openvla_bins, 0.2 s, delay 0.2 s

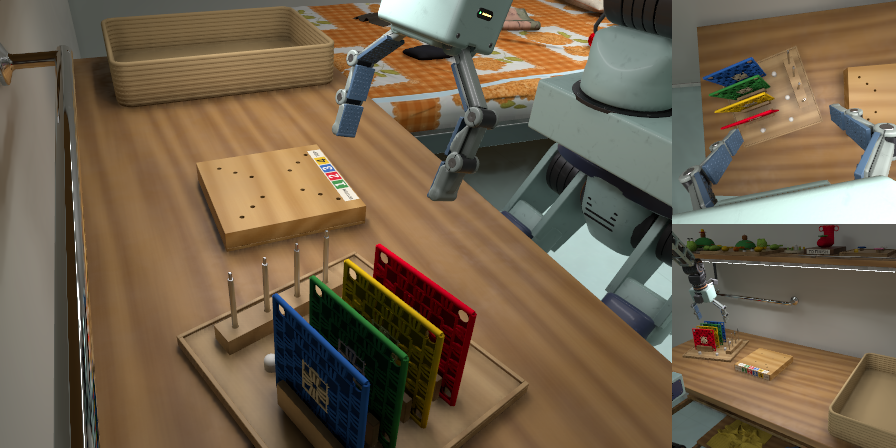R 49 -57 541, -29 88 38, -55 -48 68, 138. Camera 459, 3 -82 -57

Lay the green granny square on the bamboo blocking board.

123 157 105 118 114 139 255
